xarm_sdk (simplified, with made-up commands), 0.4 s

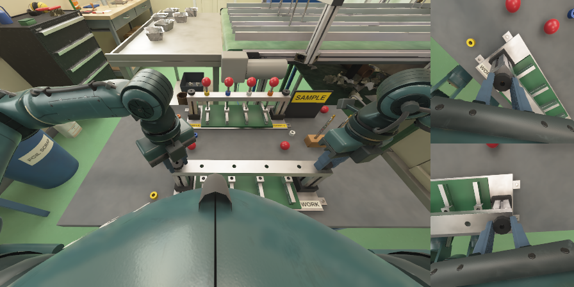R 302 -298 146, -1 0 -100, 16 -99 0, 30. L 303 102 144, 0 0 -100, 64 -77 0, 30. Base. Head 0 52. Camera 104 0 482, 62 0 -78, 0 -100 0
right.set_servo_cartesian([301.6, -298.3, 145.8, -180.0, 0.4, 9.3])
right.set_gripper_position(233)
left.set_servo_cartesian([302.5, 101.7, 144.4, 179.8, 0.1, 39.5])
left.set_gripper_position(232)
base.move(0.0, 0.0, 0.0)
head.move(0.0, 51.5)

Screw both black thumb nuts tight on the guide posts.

right.set_servo_cartesian([302.5, -298.3, 145.8, -179.9, 0.1, -45.7])
right.set_gripper_position(0)
left.set_servo_cartesian([303.3, 102.6, 144.3, 180.3, 0.0, -15.7])
left.set_gripper_position(0)
base.move(-0.1, -0.1, 0.0)
